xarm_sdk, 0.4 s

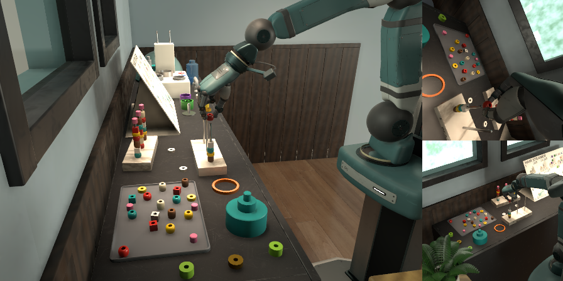R 543 -122 170, 4 -30 -95, 99 15 0, 6, tips 15 32 124, 16 61 125, 7 45 62. Base. Camera 802 690 454, -28 -88 -39, -95 31 0
arm.set_servo_cartesian([543.1, -122.1, 170.3, -179.8, 17.9, 98.5])
arm.set_gripper_position(54)
arm.move_thumb(15.5, 31.8, 124.4)
arm.move_index(16.2, 60.6, 125.2)
arm.move_middle(6.8, 45.1, 62.3)
base.move(0.0, 0.0, 0.0)

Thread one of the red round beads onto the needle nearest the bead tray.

arm.set_servo_cartesian([541.3, -122.3, 161.1, -180.2, 18.2, 98.3])
arm.set_gripper_position(0)
arm.move_thumb(16.3, 41.5, 121.9)
arm.move_index(17.5, 50.7, 122.1)
arm.move_middle(6.8, 45.1, 62.2)
